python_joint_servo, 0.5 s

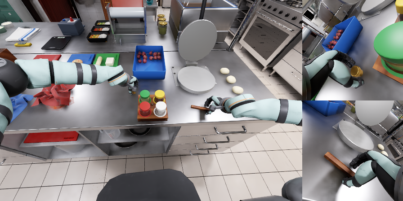R joints 47 92 -67 129 47 -58 114, 431 -331 875, 5 17 -98, 95 -31 0, 40, tips 13 13 105, 18 65 106, 3 66 106. L joints 94 39 -101 85 -132 45 -129, 585 41 884, 0 0 -100, -91 42 0, 46, tips 13 -10 104, 18 -69 106, 3 -68 105. Torso joints 250. Base. Head -6 46. Camera 134 -9 1368, 60 -7 -79, -10 -100 1
right.servo_j([0.815, 1.598, -1.176, 2.243, 0.822, -1.018, 1.997])
right.gripper.move(0.040)
right.move_thumb(0.013, 0.013, 0.105)
right.move_index(0.018, 0.065, 0.106)
right.move_middle(0.003, 0.066, 0.106)
left.servo_j([1.648, 0.677, -1.757, 1.489, -2.302, 0.782, -2.249])
left.gripper.move(0.046)
left.move_thumb(0.013, -0.010, 0.104)
left.move_index(0.018, -0.069, 0.106)
left.move_middle(0.003, -0.068, 0.105)
torso.move(0.250)
base.move(0.000, 0.000, 0.000)
head.move(-0.098, 0.798)

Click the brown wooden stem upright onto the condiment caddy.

right.servo_j([0.815, 1.595, -1.176, 2.241, 0.824, -1.017, 1.997])
right.gripper.move(0.028)
right.move_thumb(0.013, 0.019, 0.105)
right.move_index(0.018, 0.059, 0.106)
right.move_middle(0.004, 0.060, 0.106)
left.servo_j([1.650, 0.676, -1.757, 1.491, -2.308, 0.791, -2.239])
left.gripper.move(0.036)
left.move_thumb(0.013, -0.015, 0.104)
left.move_index(0.017, -0.064, 0.106)
left.move_middle(0.003, -0.063, 0.105)
